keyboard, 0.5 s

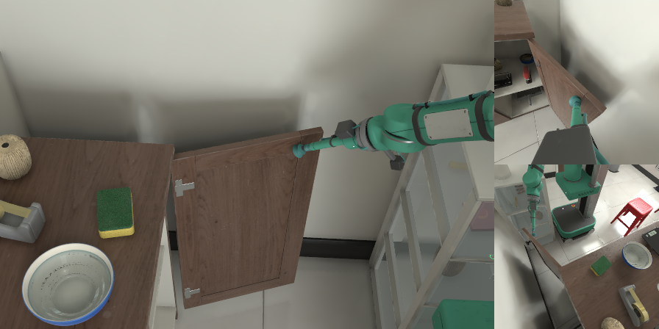R 150 1019 912, -60 69 41, 33 -25 91, 40. Camera 1758, 3 76 65, 100 -4 0

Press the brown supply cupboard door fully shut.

> d4 r35 s15 q1
